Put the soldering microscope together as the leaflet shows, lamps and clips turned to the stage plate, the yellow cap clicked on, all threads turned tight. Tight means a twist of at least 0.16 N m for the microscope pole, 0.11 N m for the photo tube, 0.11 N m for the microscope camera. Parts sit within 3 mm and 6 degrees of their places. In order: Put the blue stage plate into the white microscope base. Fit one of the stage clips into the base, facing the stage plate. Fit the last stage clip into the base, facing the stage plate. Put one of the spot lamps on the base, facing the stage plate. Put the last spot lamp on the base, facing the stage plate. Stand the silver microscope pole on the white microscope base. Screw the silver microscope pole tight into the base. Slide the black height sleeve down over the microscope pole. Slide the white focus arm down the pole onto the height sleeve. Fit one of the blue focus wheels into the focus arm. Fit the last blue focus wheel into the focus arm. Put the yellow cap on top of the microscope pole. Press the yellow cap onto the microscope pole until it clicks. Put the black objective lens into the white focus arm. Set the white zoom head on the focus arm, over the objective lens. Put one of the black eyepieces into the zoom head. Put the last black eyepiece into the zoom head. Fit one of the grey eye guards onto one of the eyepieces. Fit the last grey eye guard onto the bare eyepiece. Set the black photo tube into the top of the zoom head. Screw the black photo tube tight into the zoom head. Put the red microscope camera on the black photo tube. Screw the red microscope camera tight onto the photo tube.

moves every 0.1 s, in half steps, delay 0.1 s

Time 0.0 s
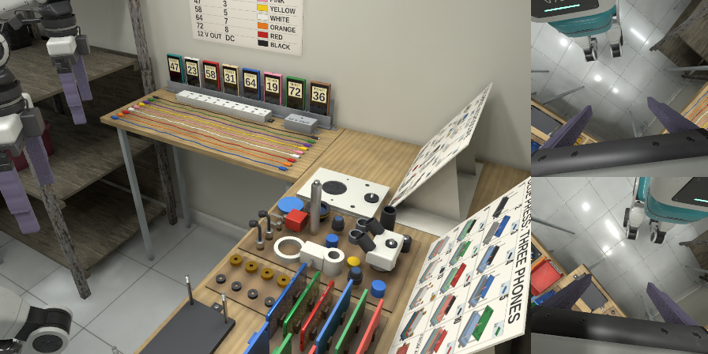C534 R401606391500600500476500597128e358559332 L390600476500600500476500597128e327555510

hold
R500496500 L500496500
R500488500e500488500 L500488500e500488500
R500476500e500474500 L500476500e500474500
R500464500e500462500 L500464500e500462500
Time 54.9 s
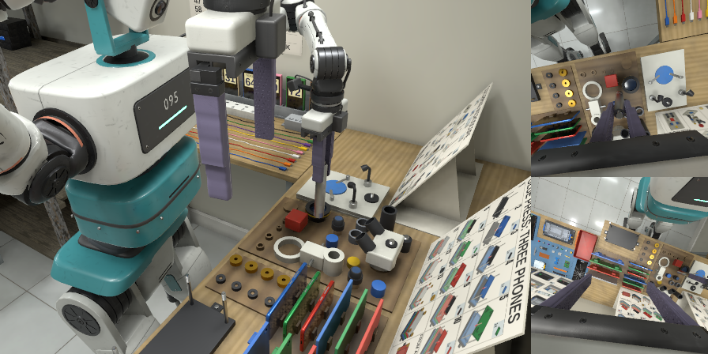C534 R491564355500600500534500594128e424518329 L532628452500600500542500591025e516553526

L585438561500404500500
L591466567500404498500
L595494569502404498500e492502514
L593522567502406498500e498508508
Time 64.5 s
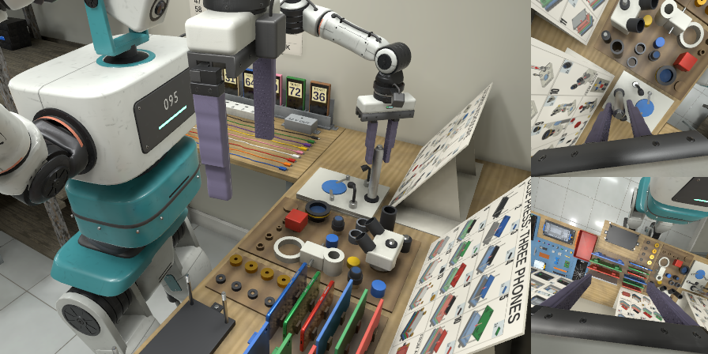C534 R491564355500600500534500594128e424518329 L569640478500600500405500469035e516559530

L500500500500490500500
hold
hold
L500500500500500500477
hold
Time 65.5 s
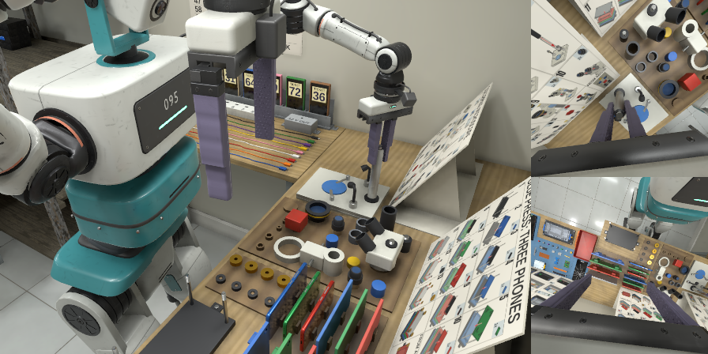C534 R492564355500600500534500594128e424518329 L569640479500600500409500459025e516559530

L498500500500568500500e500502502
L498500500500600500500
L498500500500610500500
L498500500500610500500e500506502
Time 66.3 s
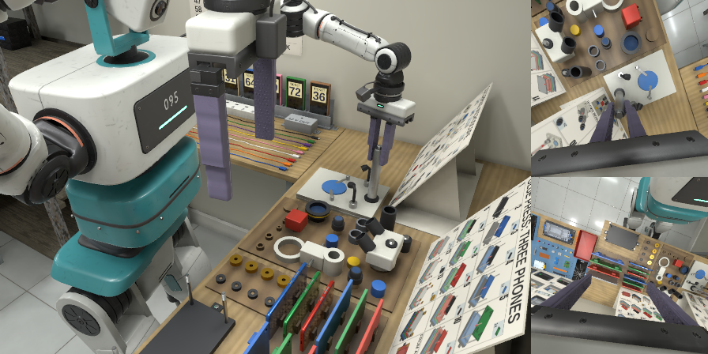C534 R492564355500600500534500594128e424518329 L569640479500600500449500586025e516562531

L498500500500610500500
L498500500500610500500e500506502
L498500500500610500500
L498500500500608500500
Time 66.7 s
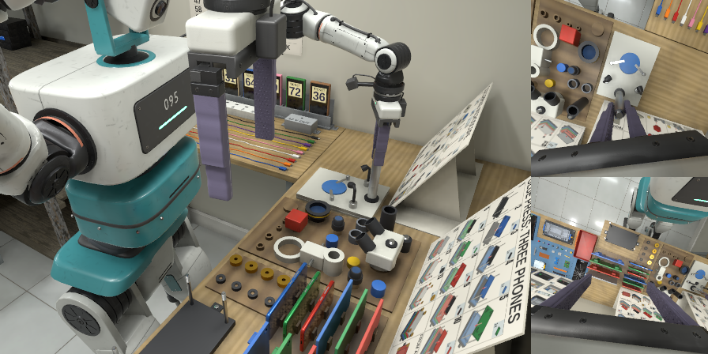C534 R492564355500600500534500594128e424518329 L569641479500600500528500596025e516563531

L498500500500608500500e502506500
L498500500500610500500
L498500500500610500500e500500500
L498500500500610500500
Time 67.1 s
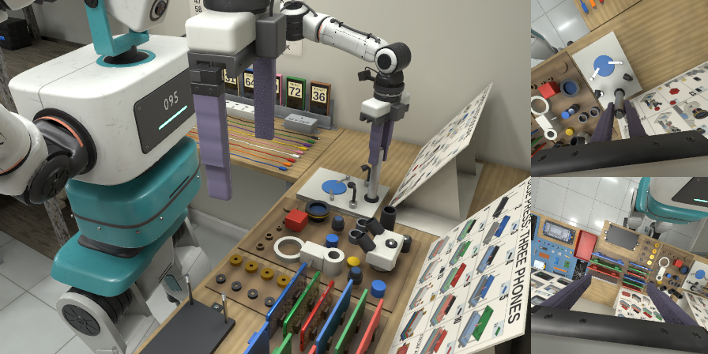C534 R492564355500600500534500594128e424518329 L569641479500600500589500545025e516564532

L498500500500608500500
L498500500500608500500
L498500500500610500500e500500500
L498500500500610500500
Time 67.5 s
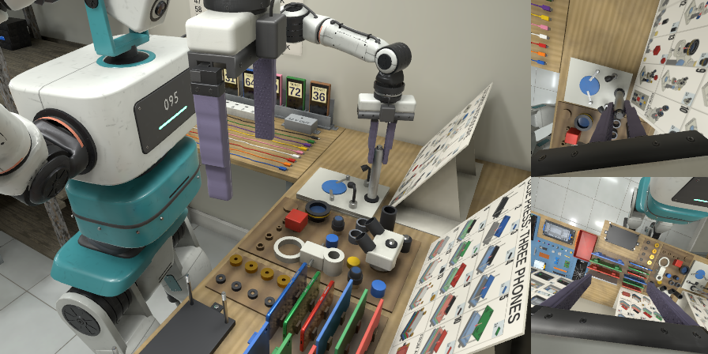C534 R492564355500600500534500594128e424518329 L569641479500600500594500466025e516565532

L498500500500610500500
L498500500500608500500
L498500500500608500500e500500500
L498500500500610500500
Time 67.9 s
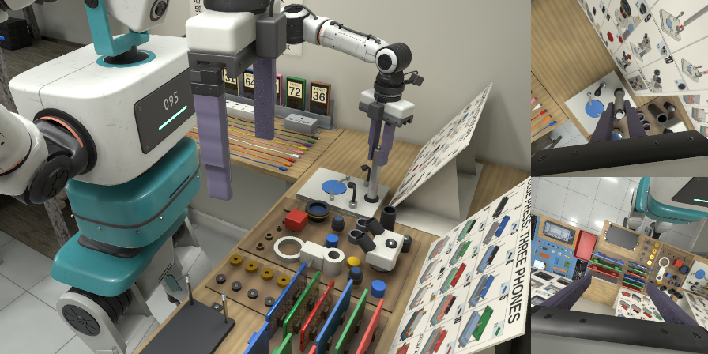C534 R492564355500600500534500594128e424518329 L569641479500600500540500408025e517566532

L498500500500610500500
L498500500500608500500e500504502
L498500500500608500500
L498500500500586500500
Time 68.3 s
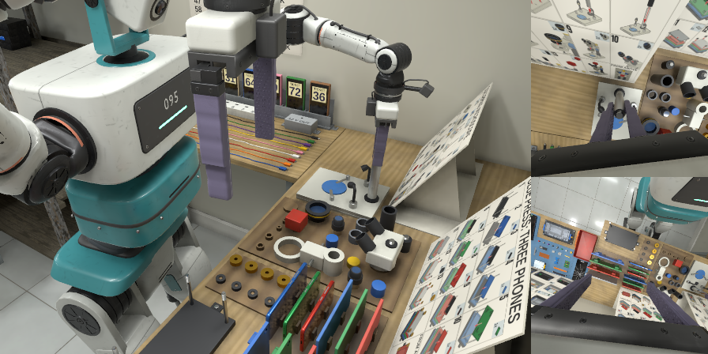C534 R492564355500600500534500594128e424517329 L569641479500600500460500408025e517567532

L498500500500542500500
hold
hold
L498500500500500500510
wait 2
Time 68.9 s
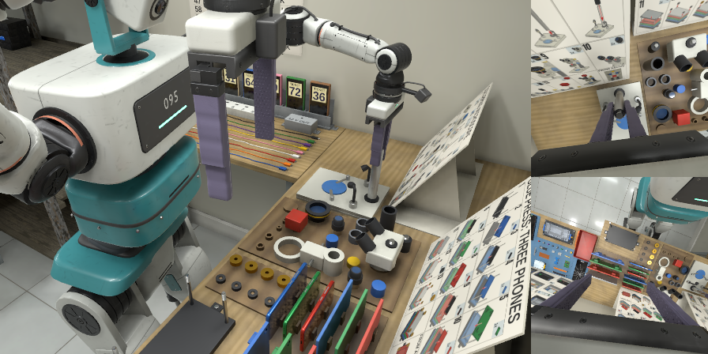C534 R492564355500600500534500594128e424518329 L569641479500600500443500418025e517568532

hold
hold
L500500500
L500500500500492500500
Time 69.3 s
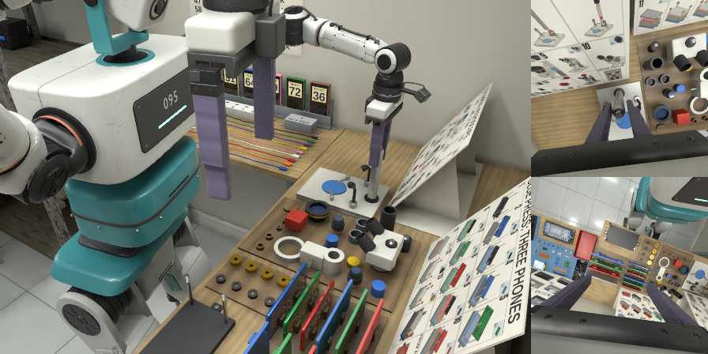C534 R491564355500600500534500594128e424518329 L569641479500600500444500417035e517568532

L500500500500454500500e500492498
L500500500500412500500
L500500500500394500500
L500500500500392500500e500492498
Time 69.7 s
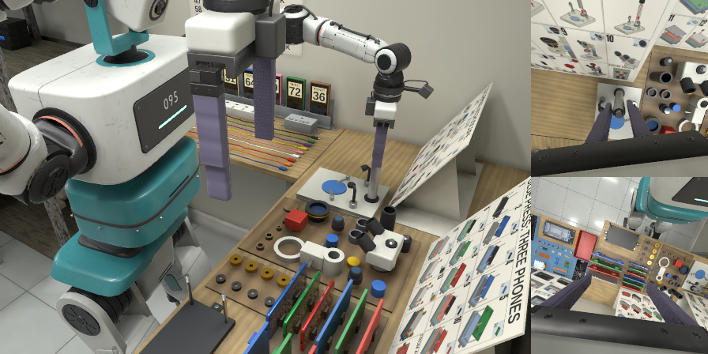C534 R491564355500600500534500594128e424518329 L569641479500600500494500400035e517567532

L502500500500392500500
L500498500500390500500
L500500500500390500500
L500500500500390500500e500492498
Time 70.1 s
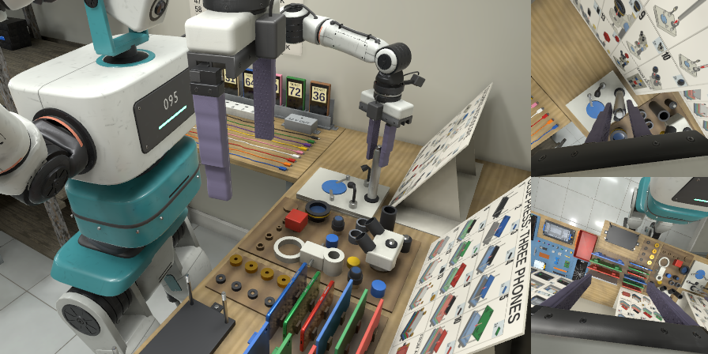C534 R491564355500600500534500594128e424518329 L569641479500600500569500427035e517566532

L500500500500392500500
L500500500500392500500
L500502500500390500500
L500500500500390502500e500494498
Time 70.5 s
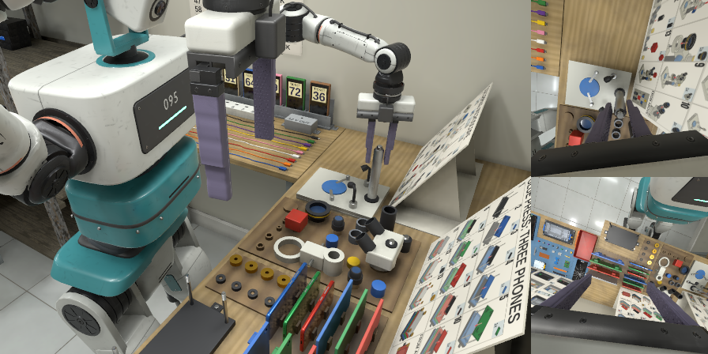C534 R491564355500600500534500594128e424518329 L569641479500600499600500500035e516566532

L500500500500392502500
L500500500500392500500e500492498
L500500500500390500500
L500498500500390500500
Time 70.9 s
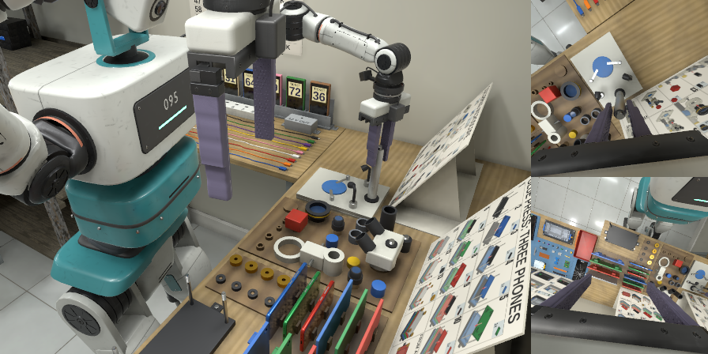C534 R491564355500600500534500594128e424518329 L569641479500600499568500573035e516564532

L500500500500392502500e500494498
L500500500500392502500
L500500500502390500500e500490496
L500500500502390500500
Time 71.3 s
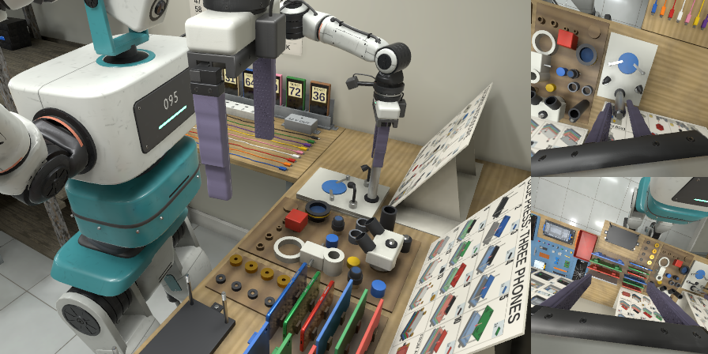C534 R491564355500600500534500594128e424518329 L569641479500600500493500600035e516563531

L500500498500392500500
L500500500500392500500e500494498
L500500500500390500500
L500500500500390500500e498488498
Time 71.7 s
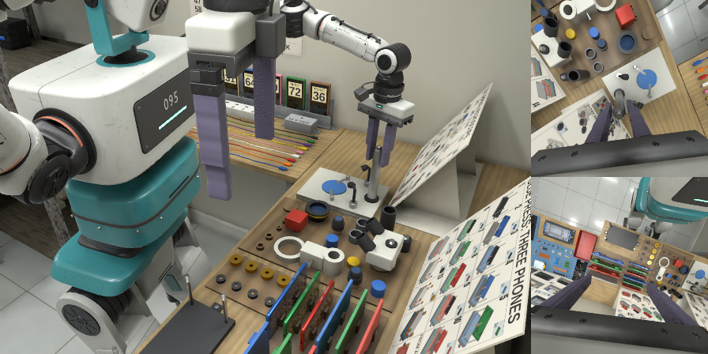C534 R491564355500600500534500594128e424518329 L569641478500600500423500563035e516562531

L500500500500392500500
L500500500500392500500
L500500500500390500500e498490498
L500500500500398500500
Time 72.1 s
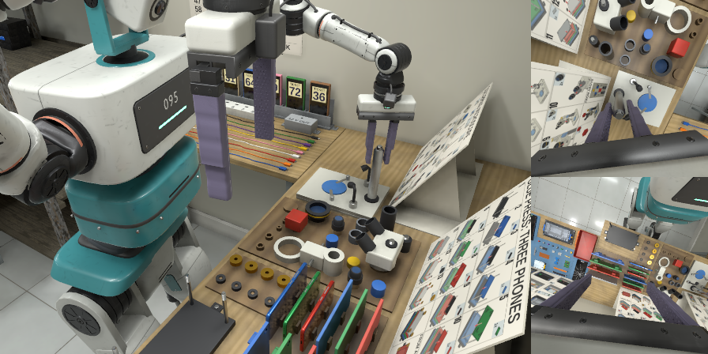C534 R491564355500600500534500594128e424518329 L569641479499600500401499487035e516560530

L500498500500436498500
hold
hold
hold
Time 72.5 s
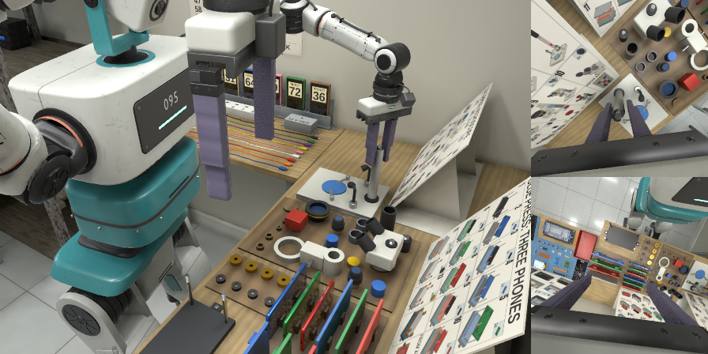C534 R491564355500600500534500594128e424518329 L569641479500600500409500459035e516559530

L500500500500500500477
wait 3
L498500498
hold
L498500498500526502500
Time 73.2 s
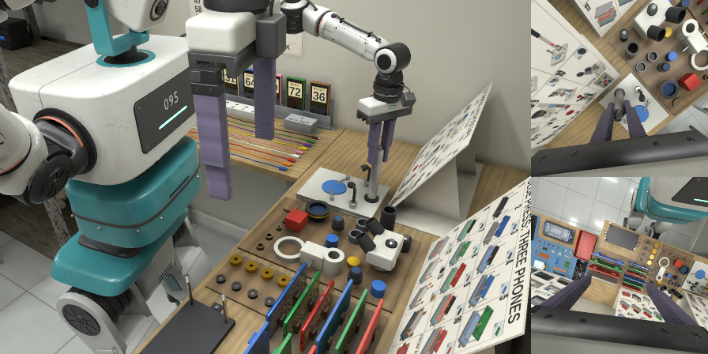C534 R491564355500600500534500594128e424518329 L569641479500600500409500459025e516559530

L498500498500568502500
L498500498500598500500e500504502
L498500498500610500500
L498500498500612500500
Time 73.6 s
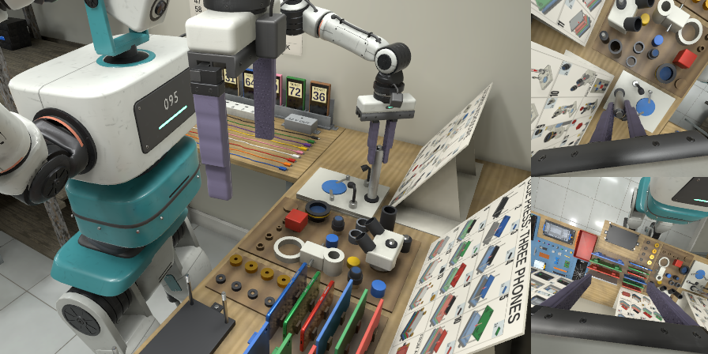C534 R492564355500600500534500594128e424518329 L569641479500600500401500511025e516560531

L498500498500610500500e500506502
L498500498500610500500
L496500498500612500500
L496500498500612500500e500504502
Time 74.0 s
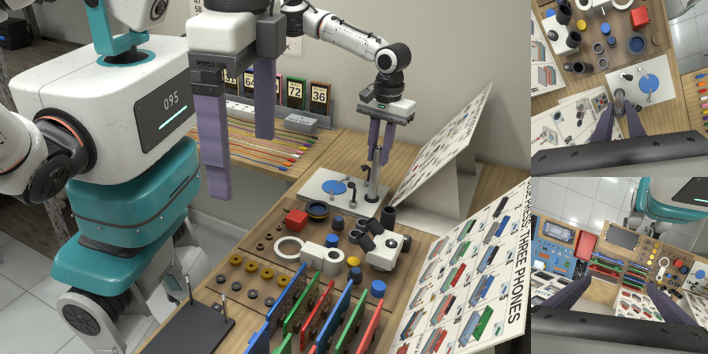C534 R492564355500600500534500594128e424518329 L569641479500600500440500580025e516562531

L496500498500610500500
L496500498500610500500
L496500500500612500500e500506502
L496500500500612500500
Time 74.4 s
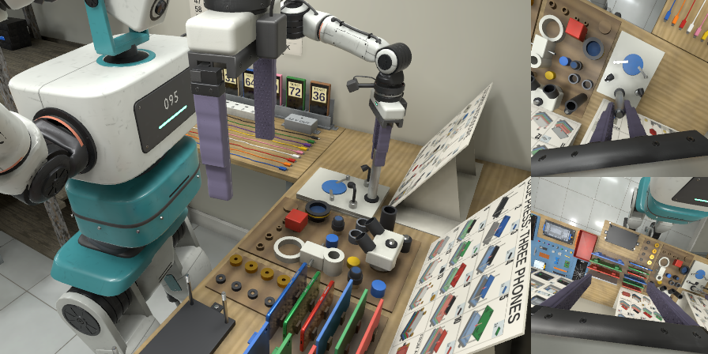C534 R492564355500600500534500594128e424518329 L569641479500600500517500598025e516563531

L496500500500610500500
L496500500500610500500e500500500
L496500500500610500500
L496500500500612500500
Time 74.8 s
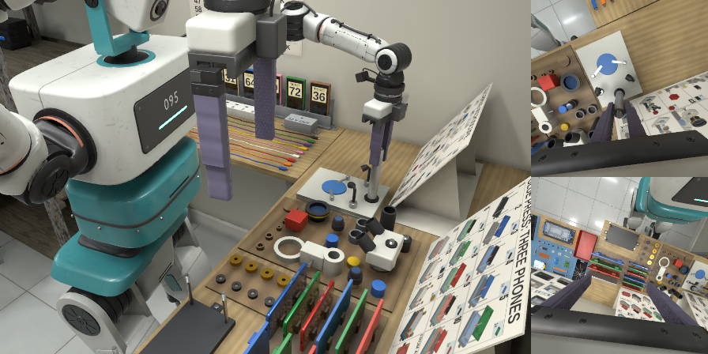C534 R492564355500600500534500594128e424518329 L569641478500600500584500555025e517564531

L496500500500612500500
L498500500500610500500e500504502
L498500500500610500500
L498500500500610500500
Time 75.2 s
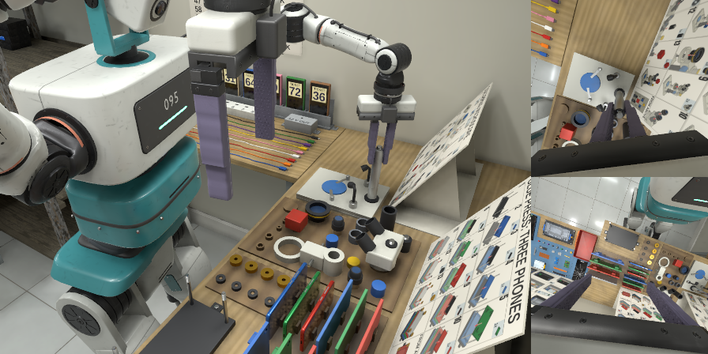C534 R492564355500600500534500594128e424518329 L569641478500600500597500476025e517566532

L498500502500610500500e500500500
L498500502500610500500
L498500500500610500500
L498500500500610500500
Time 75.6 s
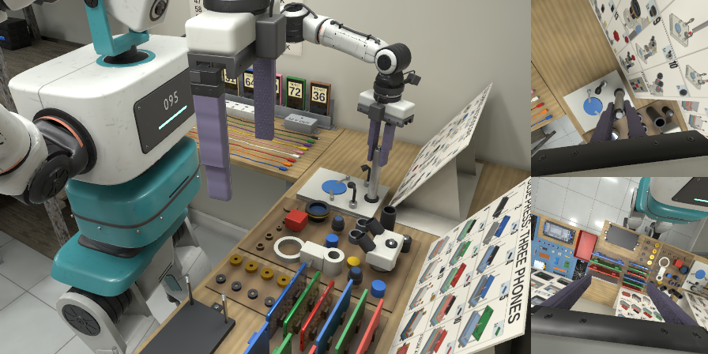C534 R491564355500600500534500594128e424518329 L569641479500600500548500412025e517567532

L498500500500610502500e500502500
L498500500500608502500
L498500500500608500500
L498500500500586500500e500500500
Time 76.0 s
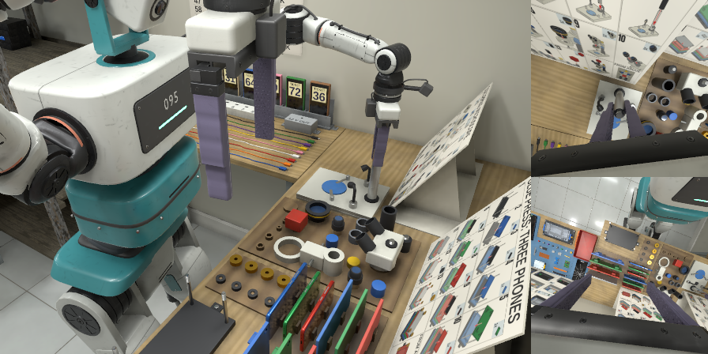C534 R491564355500600500534500594128e424518329 L569641479500600500469500405025e517568532

L498500498500542502500
hold
hold
L498500498500500500510
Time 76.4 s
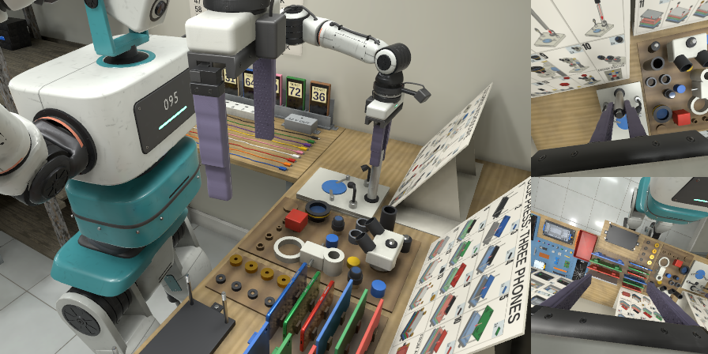C534 R491564355500600500534500594128e424518329 L569641479500600500443500418025e517567532

hold
hold
L500500500
L502500500500492500500
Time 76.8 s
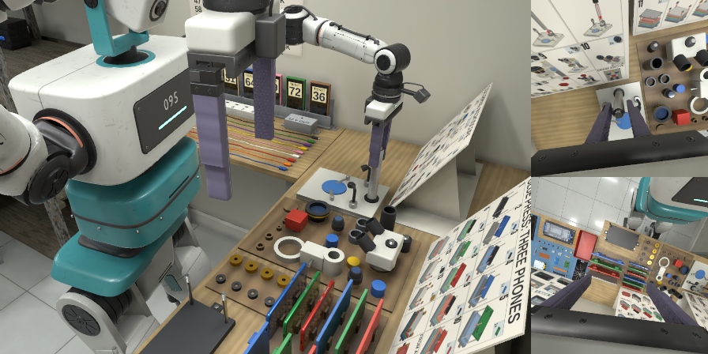C534 R491564355500600500534500594128e424518329 L569641478500600500443500418035e517567532

L502500500500454500500
L500500500500412500500
L500500500500394500500e500492498
L500500500500392500500
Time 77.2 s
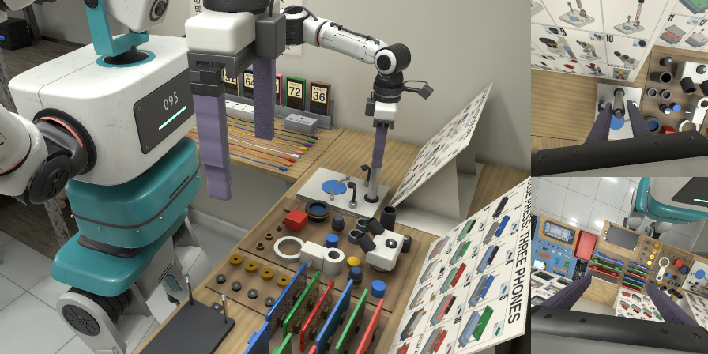C534 R491564355500600500534500594128e424518329 L569641479500600500493500400035e517567532

L500498500500392500500
L500500502500390500500
L500500500500390500500e500492498
L500500500500390500500
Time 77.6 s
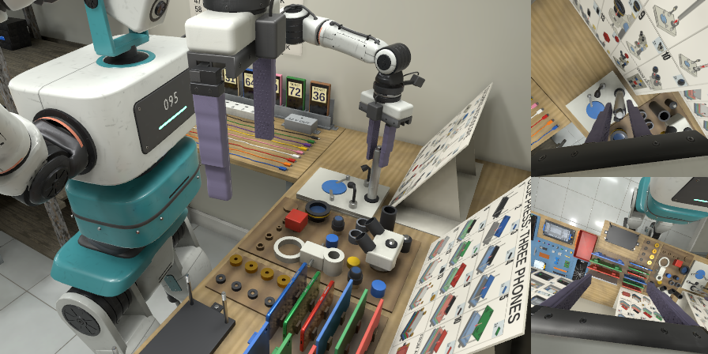C534 R491564355500600500534500594128e424518329 L569641479500600500568500427035e516566532

L500500500500392500500
L500502500500392502500e500494498
L500500500500390502500
L500498500500390500500
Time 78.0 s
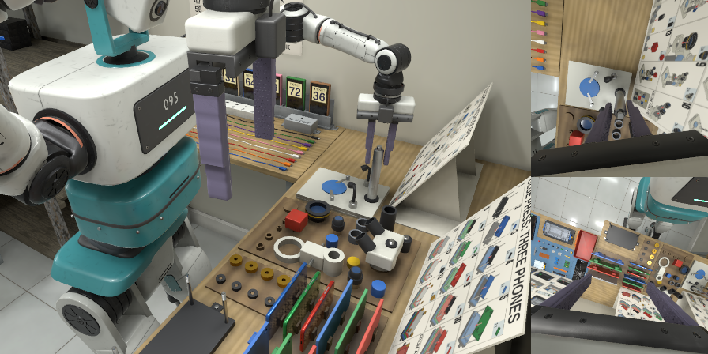C534 R491564355500600500534500594128e424518329 L569641479499600500600501500035e517565532

L500500500500392500500
L500500500500392500500e500492498
L500500500500390500500
L500498498500390500500
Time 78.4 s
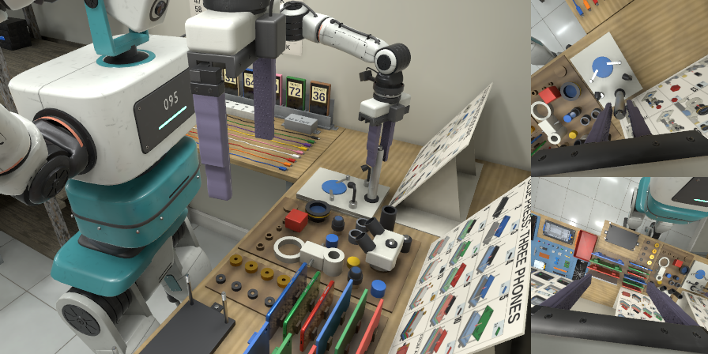C534 R491564355500600500534500594128e424518329 L569641479500600499568500573035e516564532

L500500500500390502500e500494498
L500502500500392502500
L500500500500392500500
L500500500502390500500e500490496
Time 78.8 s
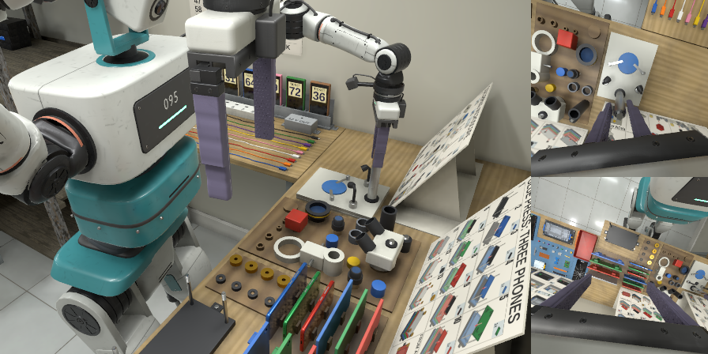C534 R491564355500600500534500594128e424518329 L569641478500600499494500600035e516563531

L500500500500390500500
L500500500500392500500
L500500502500392500500e500494498
L500500500500390500500
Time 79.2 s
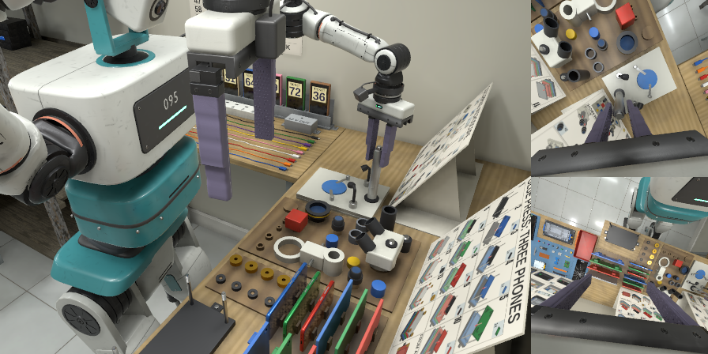C534 R491564355500600500534500594128e424518329 L569641479500600500423500564035e516562531

L500498498500390500500e500490496
L500500500500390500500
L500500500500392500500e498490498
L500500500500398500500
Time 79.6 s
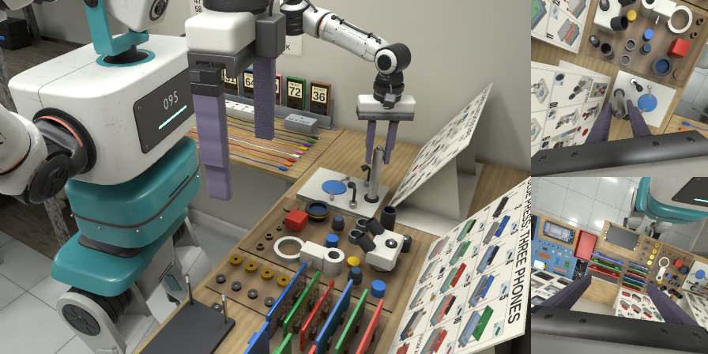C534 R491564355500600500534500594128e424518329 L569641479500600500401500487035e516560530

L500500500500436500500
L500500500500478500500
hold
L500500500
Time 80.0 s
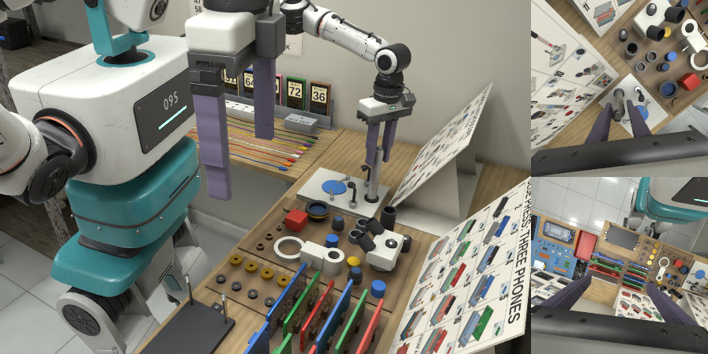C534 R491564355500600500534500594128e424518329 L569641478500600500409500459035e516559530

L500500500500500500477
hold
hold
hold
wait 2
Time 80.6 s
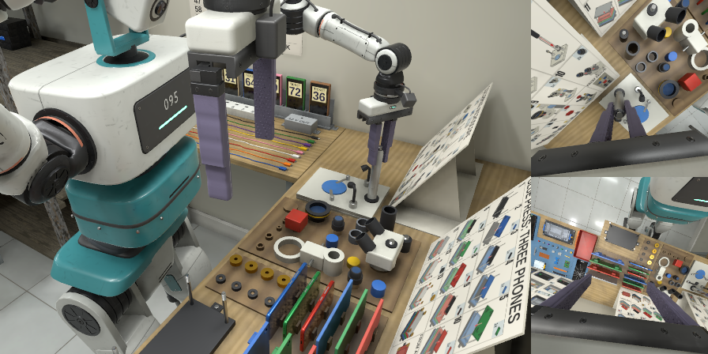C534 R492564355500600500534500594128e424518329 L569641479500600500409500459025e516559530

L498500500500508500500
L498500500500546500500
L498500500500586500500e500504502
L498500500500606500500
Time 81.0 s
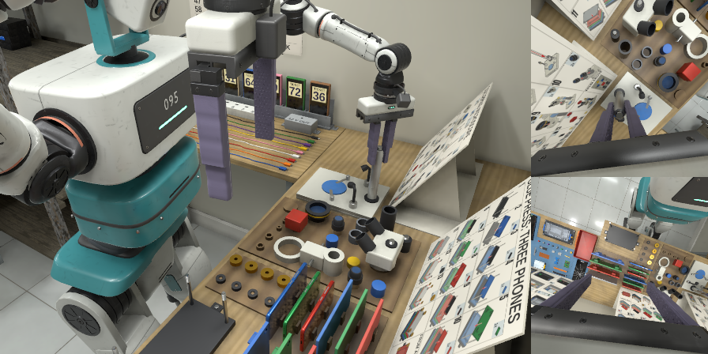C534 R492564355500600500534500594128e424518329 L569641479500600500400500491025e516560530

L498500500500610500500
L498500500500610500500e500504502
L498500500500610500500
L498500500500610500500
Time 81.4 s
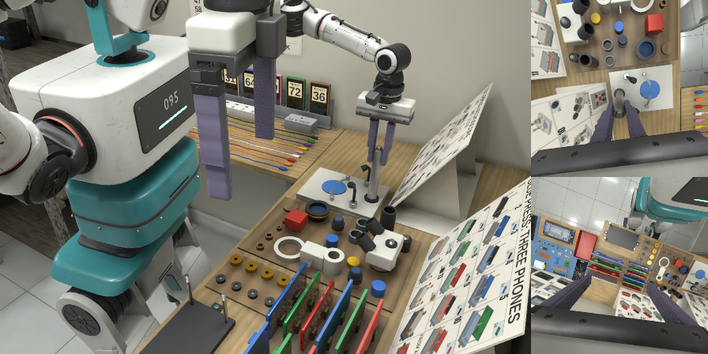C534 R492564355500600500534500594128e424518329 L569641479500600500425500567025e516562531

L498500500500610500500e500506502
L498500500500610500500
L498500500500610500500
L498500500500610500500e500504502
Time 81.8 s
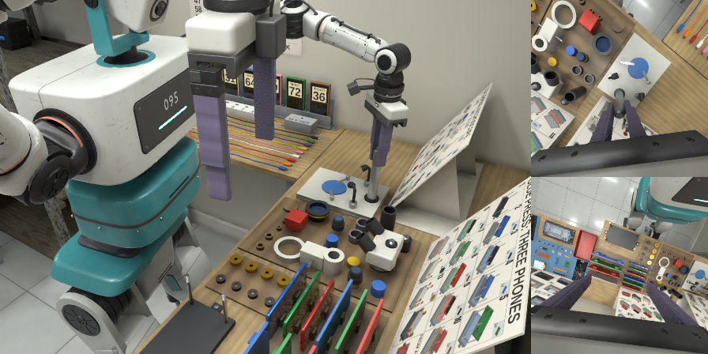C534 R492564355500600500534500594128e424518329 L569641479500600500498500600025e516563531

L498500500500610500500
L498500500500610500500
L498500500500610500500e500502500
L498502500500608500500
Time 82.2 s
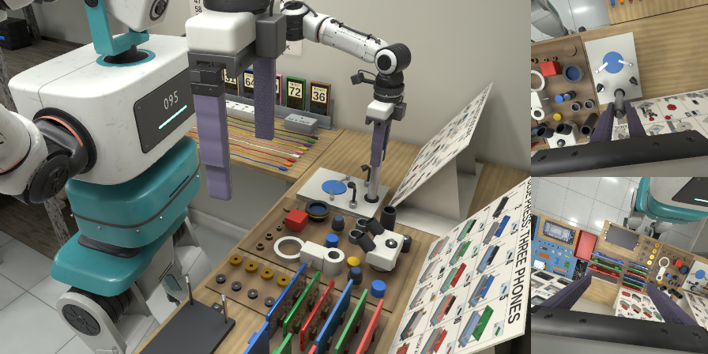C534 R492564355500600500534500594128e424518329 L569641479500600500571500570025e516564531

L498502500500608500500
L498500500500610500500e500504502
L498500500500610500500
L498500500500610500500
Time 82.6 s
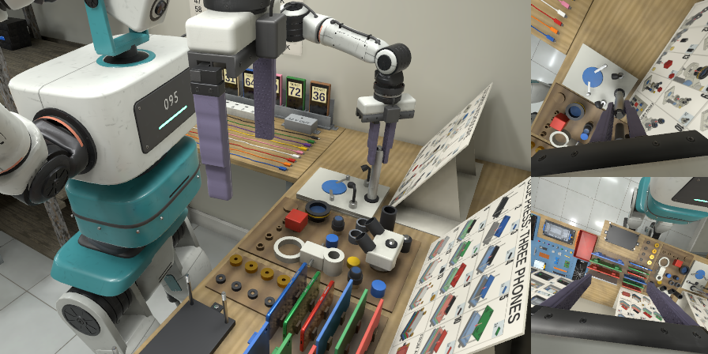C534 R492564355500600500534500594128e424518329 L569641479500600500600500496025e517565532

L498500500500610500500e500502500
L498500500500610500500
L498500500500610500500
L498500500500610500500
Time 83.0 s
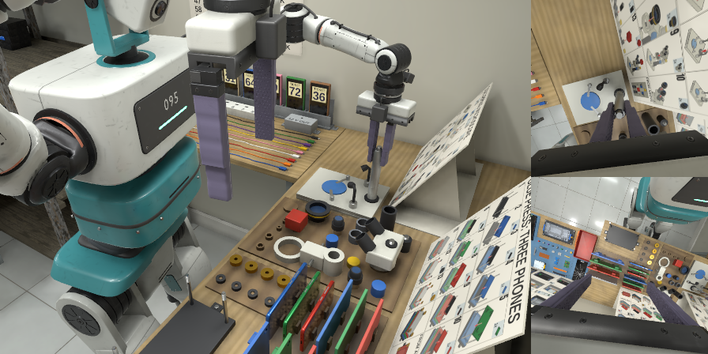C534 R492564355500600500534500594128e424518329 L569641479500600500565500424025e517566532

L498500500500610500500e500498500
L498502500500608500500
L498502500500608500500
L498500500500610500500
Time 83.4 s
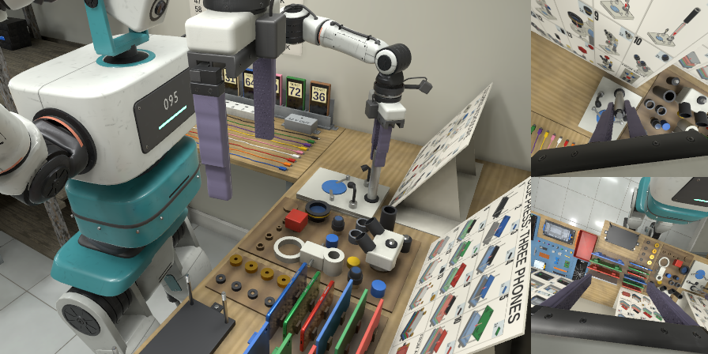C534 R491564355500600500534500594128e424518329 L569641479500600500490500401025e517567532

L498500500500604500500e500500500
L498500500500564500500
L498500500500522500500
hold
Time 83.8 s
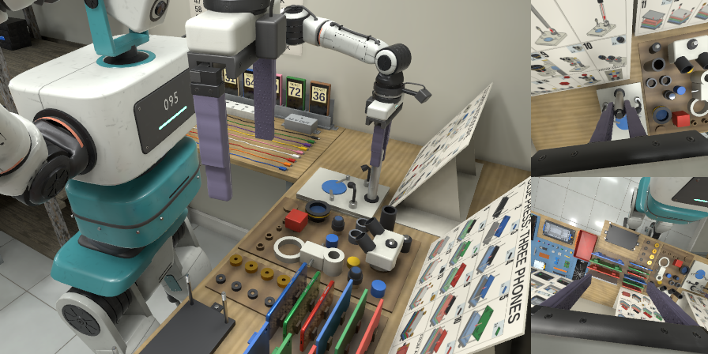C534 R492564355500600500534500594128e424518329 L569641479500600500444500417025e517567532

hold
L498500500500500500510
hold
hold
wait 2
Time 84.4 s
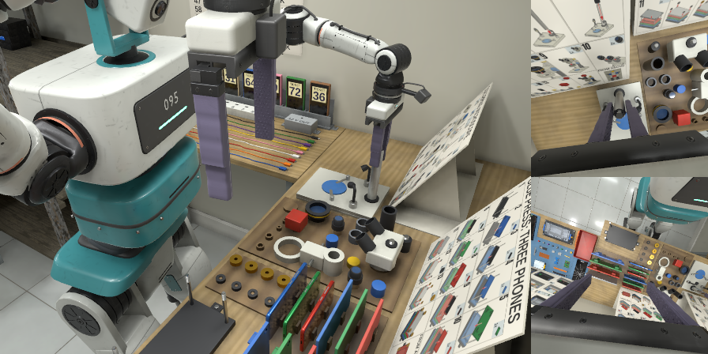C534 R491564355500600500534500594128e424518329 L569641479500600500443500418035e517567532

L500500500
L500500500500474500500
L500500500500428500500
L500500500500396500500
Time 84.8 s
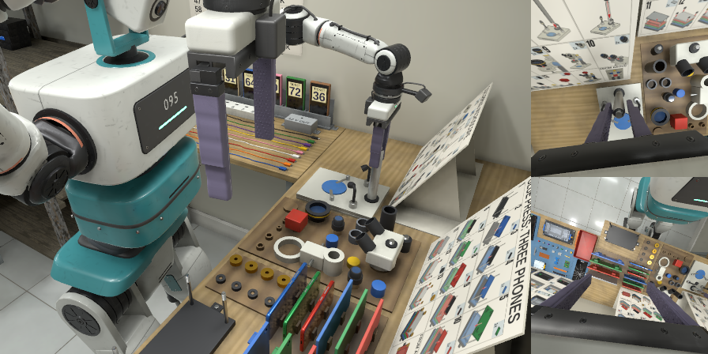C534 R491564355500600500534500594128e424518329 L569641479500600500465500406035e517568532

L502500500500386500500e500492498
L502500500500386500500
L500500500500386500500
L498500500500384500500e500498500
